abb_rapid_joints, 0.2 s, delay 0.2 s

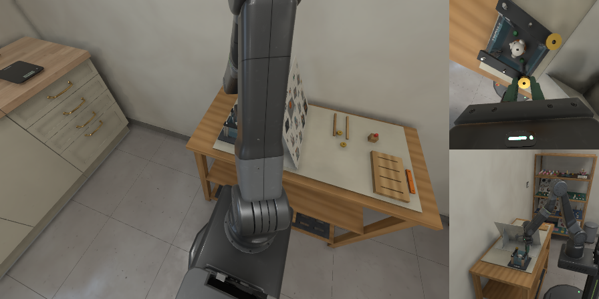R joints -28 35 107 0 38 -8, 431 126 123, 0 0 -100, 59 -81 0, 24. Torso joints 498. Base. Camera -102 26 728, 53 20 -82, 35 -94 0
MoveAbsJ [-28.3,34.7,107.2,-0.1,38.2,-7.6], vmax, fine, tool0;
g_MoveTo 24.3;
Set_torso [498.3];
Set_base [0.0,0.0,0.0];

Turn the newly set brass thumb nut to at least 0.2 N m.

MoveAbsJ [-28.1,34.5,107.5,0.3,37.6,35.1], vmax, fine, tool0;
g_MoveTo 0.0;
Set_base [0.0,-0.2,0.0];
